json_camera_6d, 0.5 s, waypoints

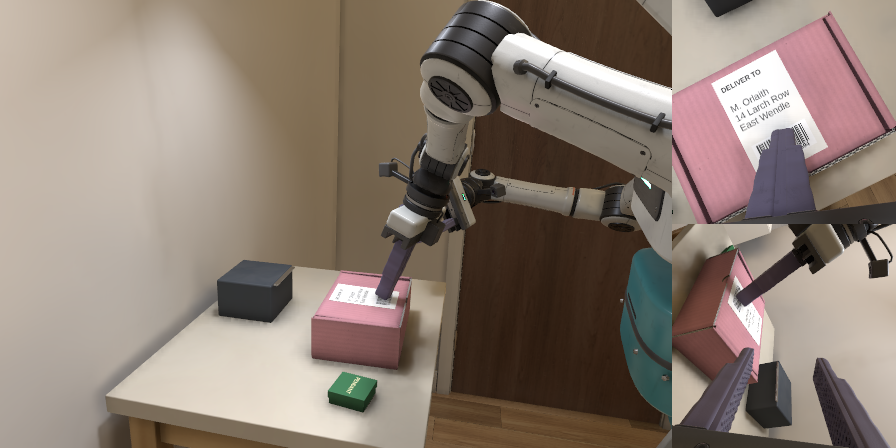R 156 -3 1040, -70 34 -62, -37 -92 -8, 60. L 85 116 897, -31 85 43, 53 -22 82, 0. Base. Camera 1258, 2 -96 -27
{"right": {"position": [0.156, -0.003, 1.040], "rotation": [0.603, -0.177, -0.778, -0.373, -0.924, -0.079], "gripper": 0.060}, "left": {"position": [0.085, 0.116, 0.897], "rotation": [-0.787, -0.482, 0.385, 0.534, -0.220, 0.816], "gripper": 0.000}, "base": [0.000, 0.000, 0.000]}

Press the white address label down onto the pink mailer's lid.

{"right": {"position": [0.156, -0.003, 1.040], "rotation": [0.603, -0.178, -0.778, -0.374, -0.924, -0.078], "gripper": 0.060}, "left": {"position": [0.083, 0.088, 0.880], "rotation": [-0.790, -0.475, 0.387, 0.534, -0.223, 0.815], "gripper": 0.040}, "base": [0.000, 0.000, 0.000]}
